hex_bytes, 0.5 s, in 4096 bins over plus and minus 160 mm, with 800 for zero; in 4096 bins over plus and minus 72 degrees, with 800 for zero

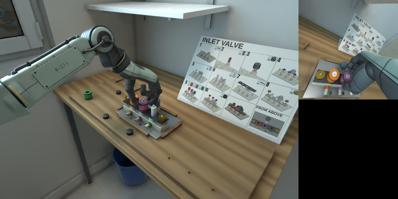R -30 344 563, 1 100 2, 93 -1 36, 29, tips 19 32 149, 31 80 150, 8 82 150, -14 51 67. Base. Camera 448, -1 52 86, 100 2 0

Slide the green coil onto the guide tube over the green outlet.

8008008008008008009F07FE79E80480085680080084A8008007D987B800800800
